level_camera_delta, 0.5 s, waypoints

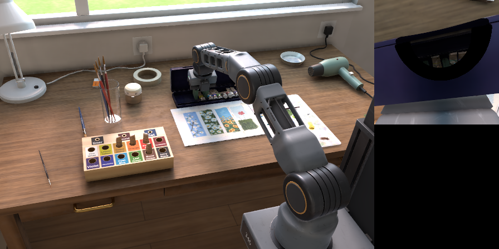R 70 776 1211, -3 98 20, 97 -1 24, 27. Base. Camera 794, 2 61 79, 100 -3 0

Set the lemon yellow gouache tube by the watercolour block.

R500500500500500501484 B500500500
